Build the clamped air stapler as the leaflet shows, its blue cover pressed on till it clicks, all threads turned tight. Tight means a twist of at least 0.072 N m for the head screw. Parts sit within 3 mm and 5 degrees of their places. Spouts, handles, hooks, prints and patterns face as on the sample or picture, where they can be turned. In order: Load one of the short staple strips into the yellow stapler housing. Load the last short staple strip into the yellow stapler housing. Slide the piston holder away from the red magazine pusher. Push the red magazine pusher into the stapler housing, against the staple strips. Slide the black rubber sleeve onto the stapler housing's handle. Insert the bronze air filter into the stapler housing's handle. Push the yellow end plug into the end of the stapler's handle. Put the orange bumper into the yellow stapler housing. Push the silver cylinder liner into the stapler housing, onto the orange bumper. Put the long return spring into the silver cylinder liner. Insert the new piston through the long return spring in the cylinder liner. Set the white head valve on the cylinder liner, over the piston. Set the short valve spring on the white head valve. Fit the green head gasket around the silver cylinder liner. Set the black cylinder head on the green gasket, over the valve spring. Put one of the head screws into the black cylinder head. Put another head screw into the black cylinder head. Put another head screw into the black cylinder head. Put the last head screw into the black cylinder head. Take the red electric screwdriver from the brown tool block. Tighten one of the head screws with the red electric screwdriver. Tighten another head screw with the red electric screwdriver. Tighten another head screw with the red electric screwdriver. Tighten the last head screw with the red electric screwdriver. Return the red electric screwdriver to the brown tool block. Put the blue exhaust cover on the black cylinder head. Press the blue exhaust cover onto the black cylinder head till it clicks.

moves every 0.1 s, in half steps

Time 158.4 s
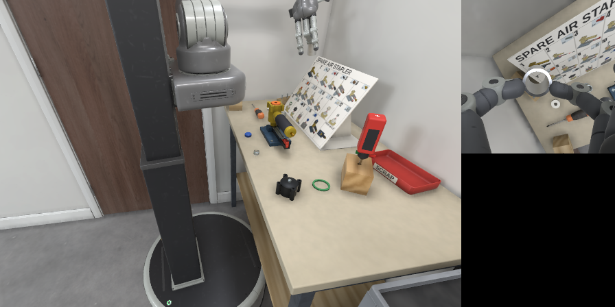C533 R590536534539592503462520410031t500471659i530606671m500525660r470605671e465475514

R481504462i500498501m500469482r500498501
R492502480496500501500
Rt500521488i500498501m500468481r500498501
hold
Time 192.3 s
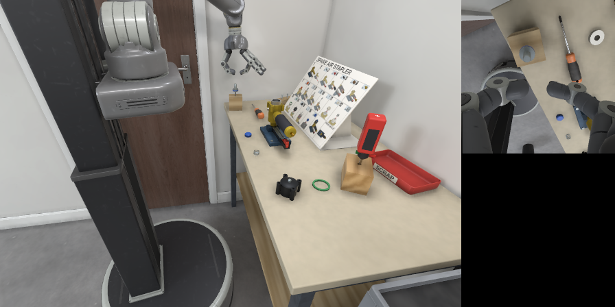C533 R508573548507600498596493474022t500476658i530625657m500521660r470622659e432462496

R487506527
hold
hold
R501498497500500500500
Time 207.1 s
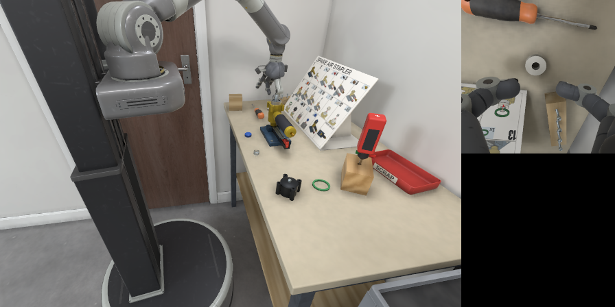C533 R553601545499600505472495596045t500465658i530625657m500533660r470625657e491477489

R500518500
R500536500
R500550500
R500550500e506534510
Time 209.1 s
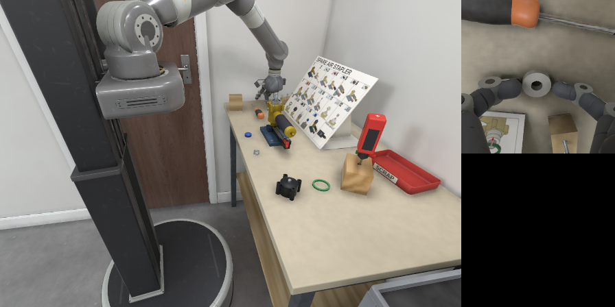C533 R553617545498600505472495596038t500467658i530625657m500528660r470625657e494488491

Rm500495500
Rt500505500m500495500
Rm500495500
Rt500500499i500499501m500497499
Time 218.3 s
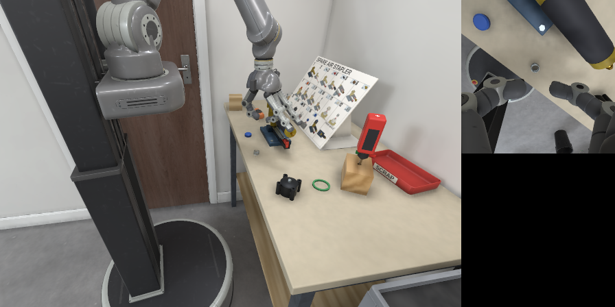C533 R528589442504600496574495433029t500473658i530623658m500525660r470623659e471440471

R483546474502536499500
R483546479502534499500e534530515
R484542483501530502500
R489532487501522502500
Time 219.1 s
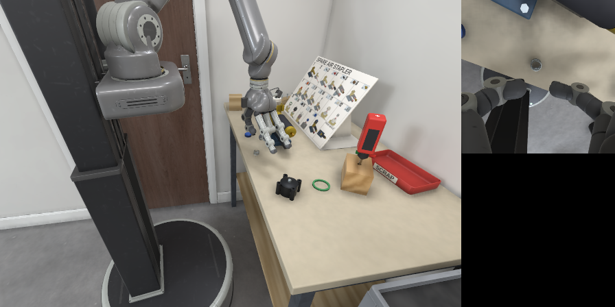C533 R524601436502600496552496415029t500473658i530623658m500525660r470623659e481449475

hold
R500518500
R500538500502500499500
R502550499
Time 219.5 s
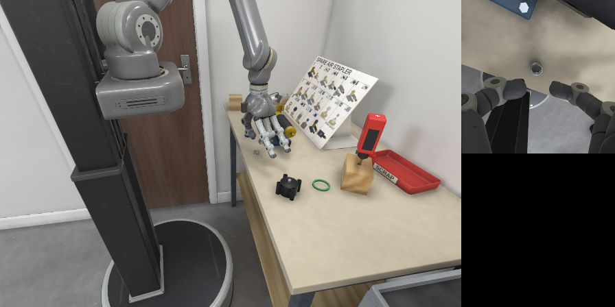C533 R524605437502600497552496415029t500473658i530623658m500525660r470623659e485452475

R501550497
R499540498
R500530500
R500524500
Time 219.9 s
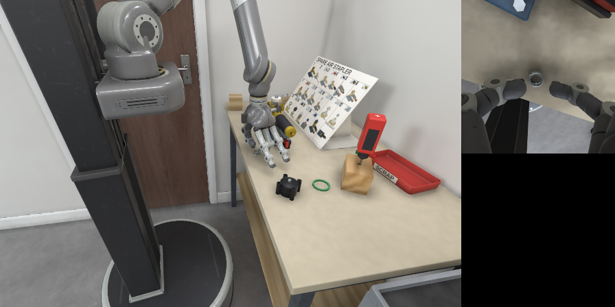C533 R524615436502600497552496415029t500473658i530623658m500525660r470623659e492459476

R499522498
hold
R500502500
hold
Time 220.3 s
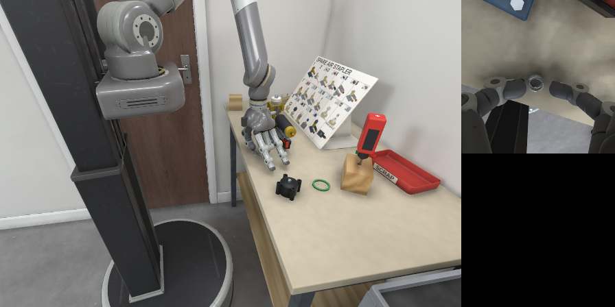C533 R524617436502600497552496415029t500473658i530623658m500525660r470623659e493462477

hold
Rt500505500i500501499m500495500r500502498
hold
Rt500505500m500495500
Rt500504500m500495500
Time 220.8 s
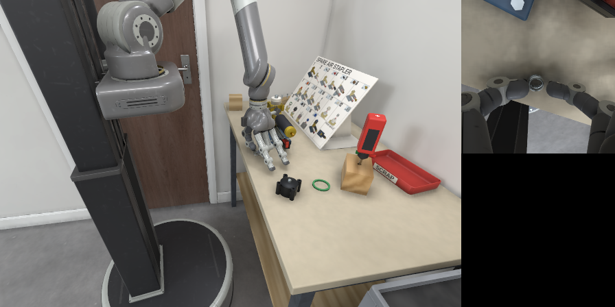C533 R524617436502600497552496415020t500477658i530623659m500520660r470622659e493462477

Ri500502498m500495500
Rt500503500m500495500
Rt500499500m500499500
Rt500501498i500501499m500497498r500501499
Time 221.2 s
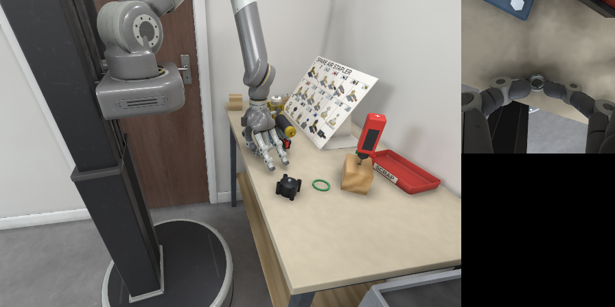C533 R524617436502600497552496415015t500479659i530622659m500517661r470622660e493461477

Ri500498501r500499501
Rt500502499i500497502m500497499r500497502
Ri500498502r500497502
Ri500501500r500497502
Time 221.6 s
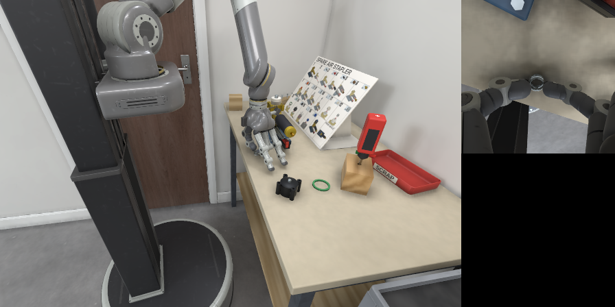C533 R524617436502600497552496415014t500479658i530615665m500516660r470618662e493462477

Rr500494504
R500496500i500501499r500493505
R500486500i500498501
R500472500t500502499i500496503m500497499
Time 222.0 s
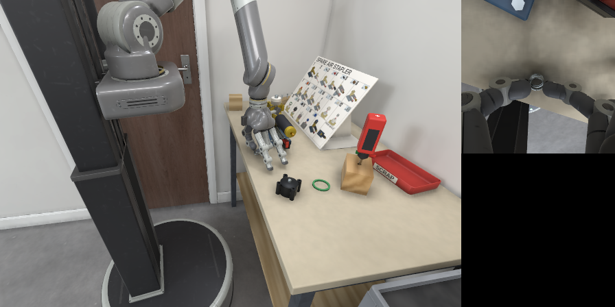C533 R524616436502600497552496415014t500479658i530616664m500516660r470612667e493460476

R500458500500502500500
R505442507500506500500i500496503e457458494
R509426518500510500500e438454501
R514418531500514500500i500499500e424456509
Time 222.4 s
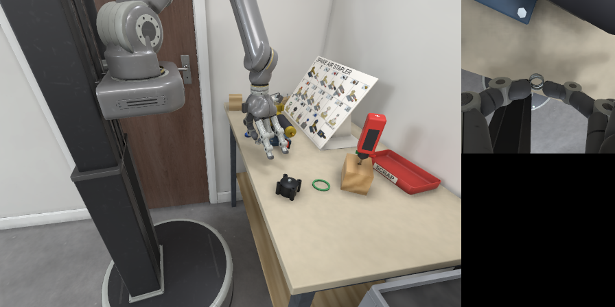C533 R525603438502600497548496413014t500479658i530612667m500516660r470611668e483451475

R523416542500516500500e420466515
R530418553500518500500i500499500
R533424560500518500500
R535430566499516503500
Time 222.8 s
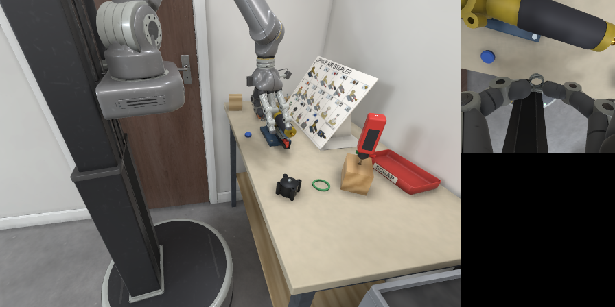C533 R530587447503600497538496408014t500479658i530611667m500516660r470611668e466444478

R538434569501514502500
R542440574500514500500
R543444575500516500500
R541458576501516502500
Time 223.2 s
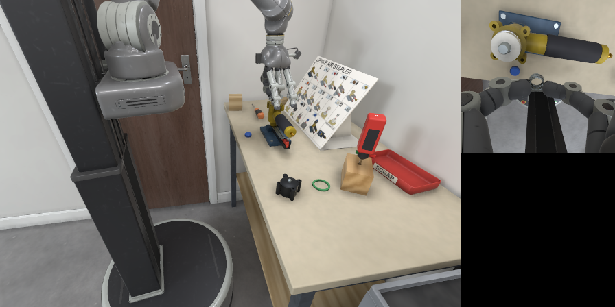C533 R539571464502600497525496403014t500479658i530610668m500516660r470611668e458446482

R539476571503516501500
R529498551503512501500
R514516525503506501500
R505522507502502499500
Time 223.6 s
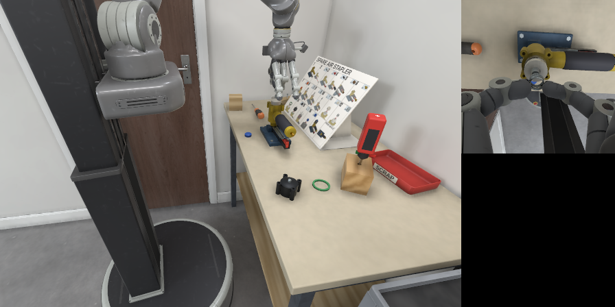C533 R545570475500600497516497401014t500479658i530610668m500516660r470611668e460451486

hold
hold
hold
R498502501e493504505
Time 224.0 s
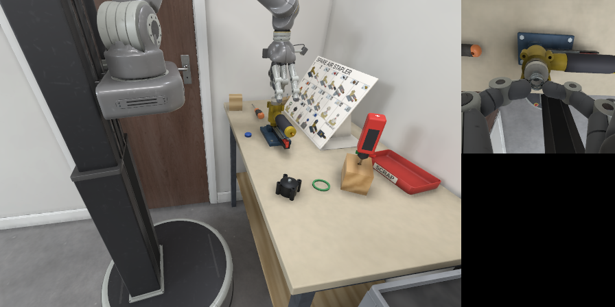C533 R545571475501600498516498401014t500479658i530610668m500516660r470611668e460452487

R497504499501500497500
R497504499500500496500
R499502498500500496500
R499504498500500496500
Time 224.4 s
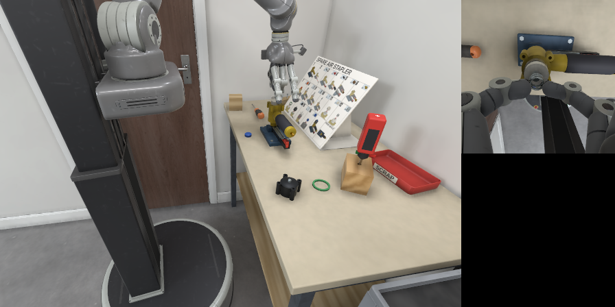C533 R545572475503600498516498401014t500479658i530610668m500516660r470611668e459452487

R498504501
R498504501501500497500
R497504499500500496500
R497504499500500496500
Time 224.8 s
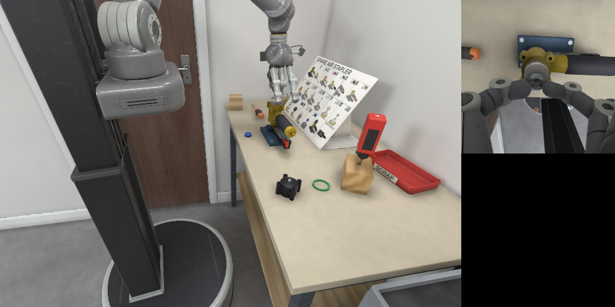C533 R545573475506600499516498401014t500479658i530610668m500516660r470611668e457452487

R497504499501500497500
R499504498501500497500
R500506500501500497500
R500512500m500496498
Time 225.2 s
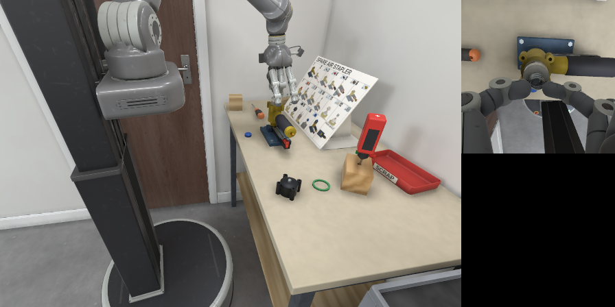C533 R544574475508600499516498401014t500479658i530610668m500516660r470611668e457452487

R500516500
R500510500
hold
hold
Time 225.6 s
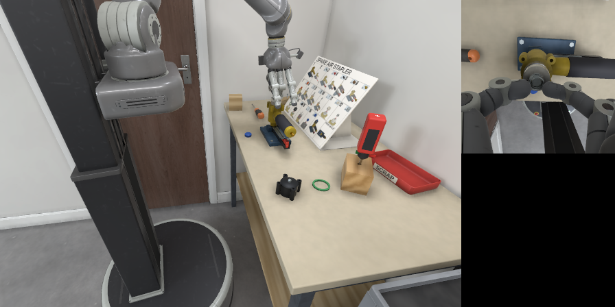C533 R544576475508600500516498401014t500479658i530610668m500515659r470611668e457452488

hold
hold
R500500500t500502500m500497499
Rt500501500m500499500
Rt500499500m500501500
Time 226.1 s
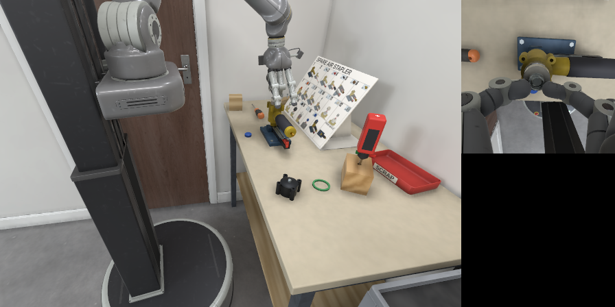C533 R544576475508600500516498401014t500479658i530610668m500516660r470611668e457452488

Rt500497500m500502500
Rt500496500m500504500
Ri500501499m500504500r500501499
Rt500499500i500507495m500504500r500507495
Ri500510493r500510492
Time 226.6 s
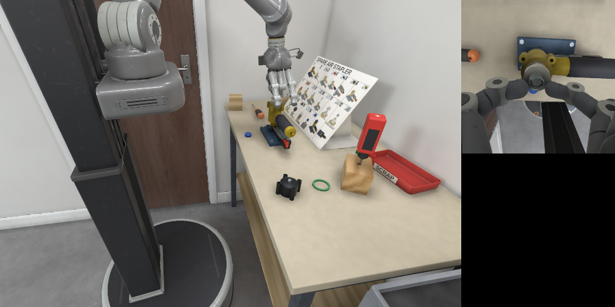C533 R544576475508600499516498401021t500475658i530612666m500520660r470612666e457452488

Rt500501500i500511492r500510492
Ri500508494r500507494
Ri500505496r500505496
hold
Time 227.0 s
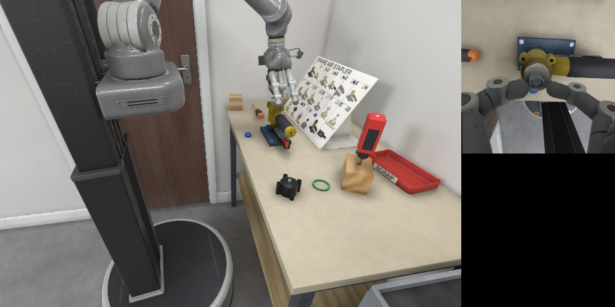C533 R544576475508600499516498401022t500476658i530623658m500521660r470624658e457452488

hold
R500484500i500501499
R500468500
R497458499
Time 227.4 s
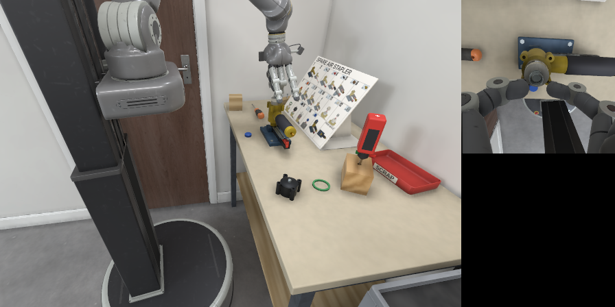C533 R545573475509600500516498401022t500476658i530624657m500521660r470624657e456451487

R497454499t500496500m500505500
R501446497500504500500t500487501m500513500
R502444495500512500500t500486502m500514502
R504462488503522501500m500510503
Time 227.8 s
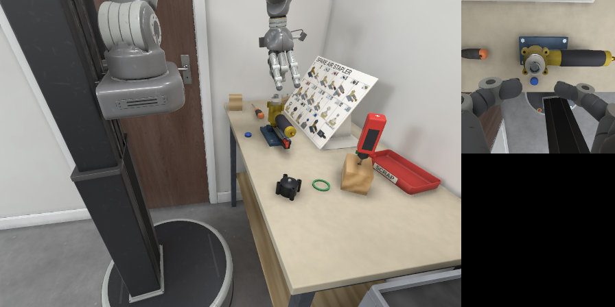C533 R544560474509600500510499400044t500465659i530625657m500533661r470624657e451446483

R505488481503532501500m500505502
R507504474503536501500
R507508469503536503500e511520517
R506508465503536503500
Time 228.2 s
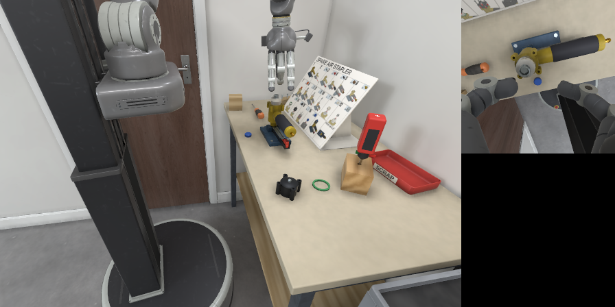C533 R546560468507600500483501402051t500462660i530625657m500536662r470624657e453448485

R507512465503538501500
R509514462503538501500
R508516460503536501500
R510516455503536501500
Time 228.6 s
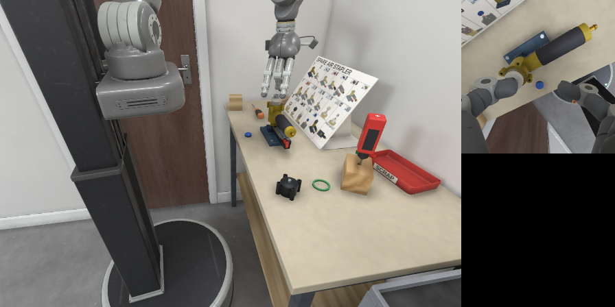C533 R548564460506600500455503411051t500462660i530625657m500536662r470624657e457453488

R510518455503536501500
R510520455503536501500
R509522453503536501500
R509522451503538501500
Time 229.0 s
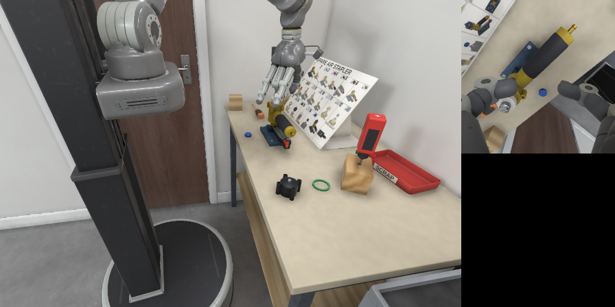C533 R550568450505600501432504427051t500462660i530625657m500536662r470624657e465457490

R510522451503538501500
R511524452503536501500
R510524451503536501500
R512524450501536502500
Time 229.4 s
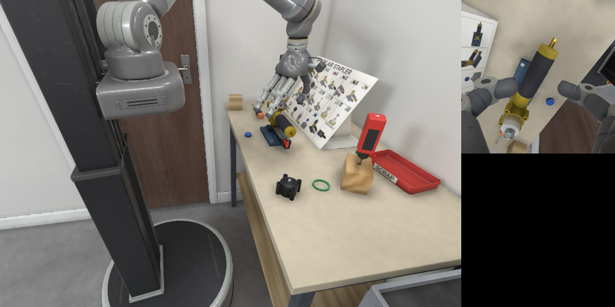C533 R552573439504600501414504449051t500462660i530625657m500536662r470624657e474463490

R512524450501536502500
R512524450503536501500
R512526450503538501500
R512526450501538502500
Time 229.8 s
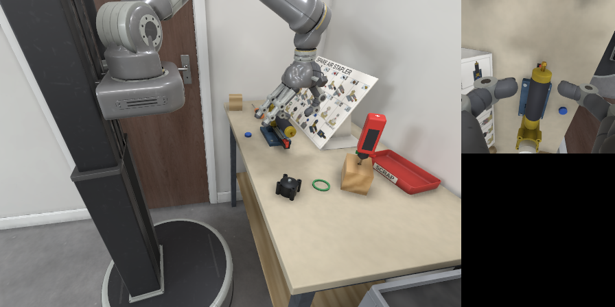C533 R555578429503600502404504472051t500462660i530625657m500536662r470624657e485469488

R512526450501536502500
R513526452501536502500
R513526452501536502500
R513526452501536502500
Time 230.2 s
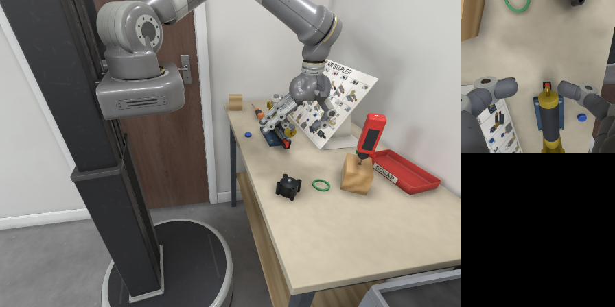C533 R558585417502600502400502504051t500462660i530625657m500536662r470624657e495477485

R513526452501536502500
R514526454501536502500e543542483
R515526455501538502500
R517526457501538502500
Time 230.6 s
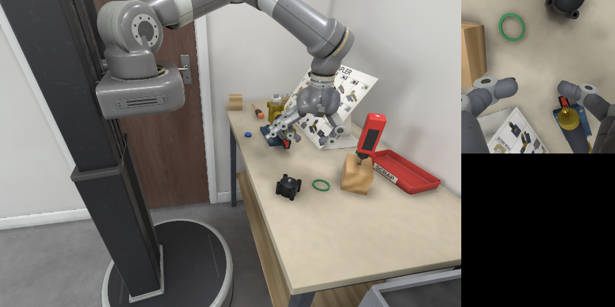C533 R561591407500600502405499532051t500462660i530625657m500536662r470624657e505486481

R515526457501536502500
R516526459500536500500
R517526461498536501500
R518524463499536503500
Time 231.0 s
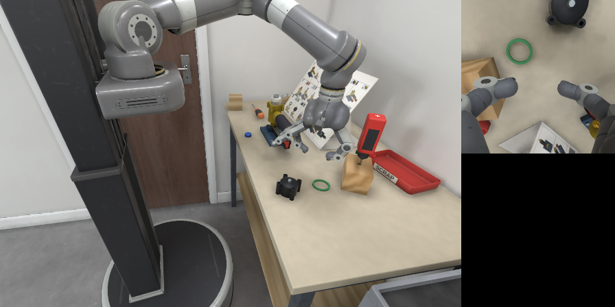C533 R564596399500600502416498555051t500462660i530625657m500536662r470624657e513494475

R518524465501536502500
R518522469501532502500
R516520476501528502500
R513514484498520501500
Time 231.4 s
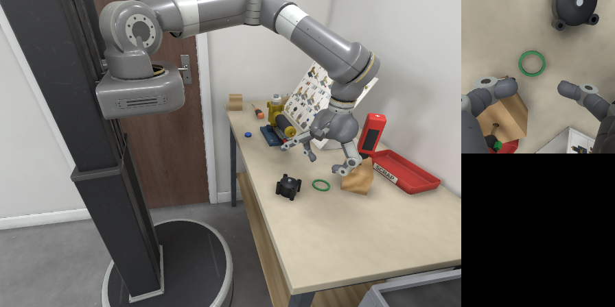C533 R569601392498600503434496575051t500462660i530625657m500536662r470624657e519501470

R509508490498514501500
R502504495
hold
hold
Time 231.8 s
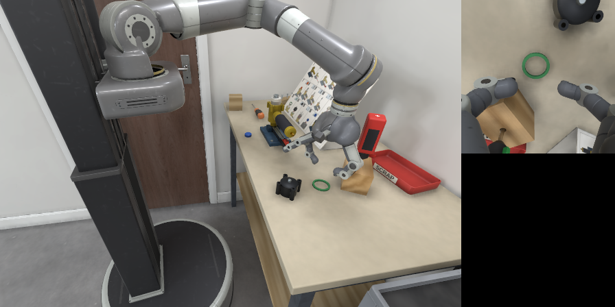C533 R569602391498600502437497578051t500462660i530625657m500536662r470624657e520503469

hold
R500516500
R500536500e504530499
R502550499e503538501
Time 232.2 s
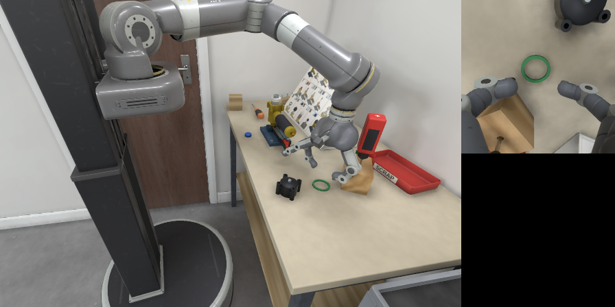C533 R569606391498600502437496578051t500462660i530625657m500536662r470624657e520506469

R503550501e505536496
R500542500e506528498
R497532499e502524499
R500524500
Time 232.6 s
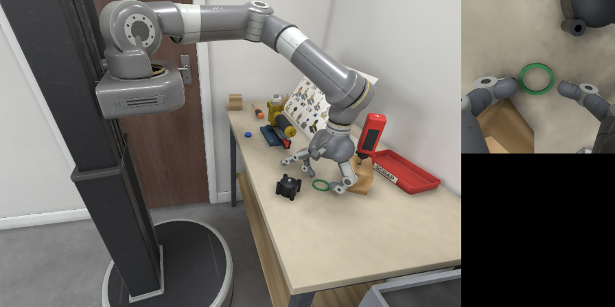C533 R569616391497600502437496578051t500462660i530625657m500536662r470624657e521513468

R501520502
R501512502
hold
hold
Rt500505498m500496498
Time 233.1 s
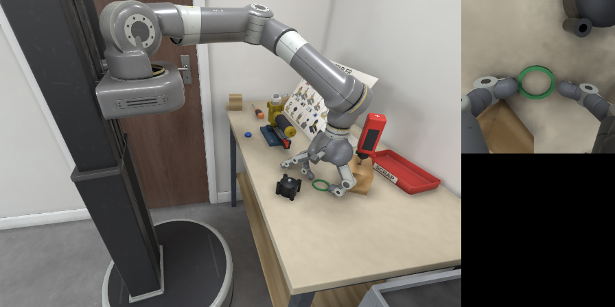C533 R569618391498600502437497578051t500462660i530625657m500536662r470624657e521515468

R499500498502500499500t500506498m500495498
hold
Rm500496499
Rt500496501m500499499
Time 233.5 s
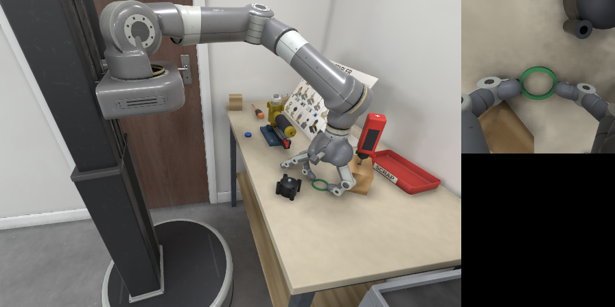C533 R569618391498600503437496578043t500466658i530625657m500532661r470624657e521515467

Rt500498501i500497502m500496499r500497502
Ri500493506r500494505
Ri500493506m500497499r500494505
Rt500501499i500494505r500495504
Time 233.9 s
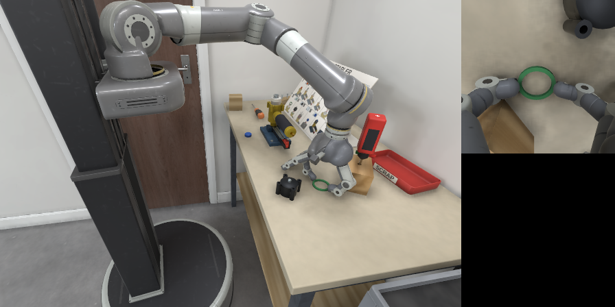C533 R569618391498600503437496578043t500464659i530618662m500530660r470619661e521515467

Ri500493505r500494504
Ri500494504r500494504
R500498500i500495503
R500488500i500497502r500497502
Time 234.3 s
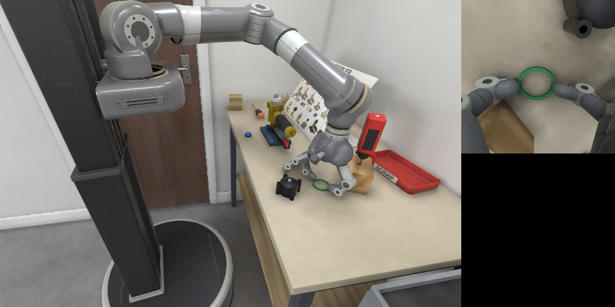C533 R569618391498600503437496578043t500464659i530611667m500530660r470613665e521515467

R500476500
R499460503r500498502
R495448504500496500500
R485440512499484498500
